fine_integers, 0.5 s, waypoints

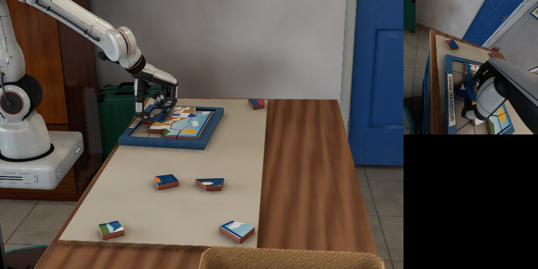R 459 129 51, 1 -2 -100, 62 78 -1, 32, tips 23 30 158, 22 104 161, 9 62 103, -14 57 91, -30 56 82. Base. Camera 847 -1635 697, -13 92 -37, 99 12 -3
45879,12884,5089,10321,29487,-186,3190,2277,3008,15831,2216,10441,16094,917,6216,10275,-1404,5742,9118,-3045,5594,8232,0,0,0

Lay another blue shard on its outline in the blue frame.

61994,23778,6717,15688,27096,-59,3158,2251,3038,15813,2224,10311,15963,916,6209,10541,-1402,5740,9389,-3045,5594,8382,0,0,0
